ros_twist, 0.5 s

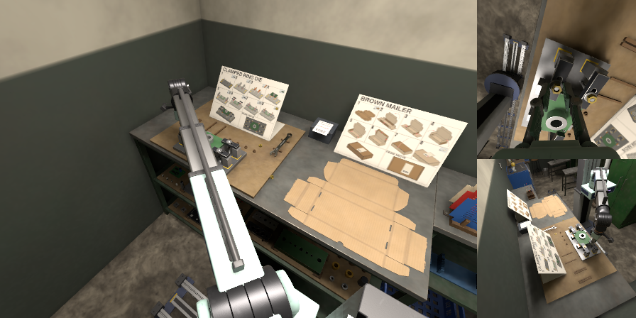R 705 -480 128, 0 0 -100, 38 -92 0, 24. Base. Camera 1 102 792, 41 -59 -70, -83 -56 0

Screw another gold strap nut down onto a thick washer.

twist: {linear: {x: 0.000, y: 0.000, z: 0.000}, angular: {x: 0.00, y: 0.00, z: 2.23}}
gripper: {position: 0.024}
cmd_vel: {linear: {x: 0.000, y: 0.000}, angular: {z: 0.000}}
